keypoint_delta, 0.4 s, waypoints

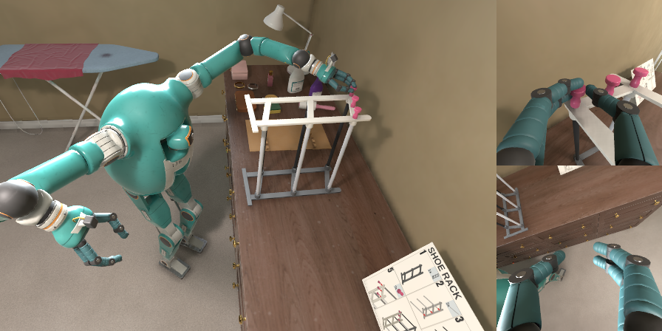R -284 660 356, 58 81 5, -11 14 -98, 42, tips 0 -30 146, 12 29 146, -12 29 146. L 435 628 1043, 84 22 -50, -52 4 -85, 9, tips 0 17 145, 12 -2 145, -12 -17 148. Base. Camera 1105, 3 72 69, 100 -4 0

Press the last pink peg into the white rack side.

R503499501499502503498502494t500500500i500500500m500500500 L503501501504500508495501493t500496500i500500500m501505499 B500500500
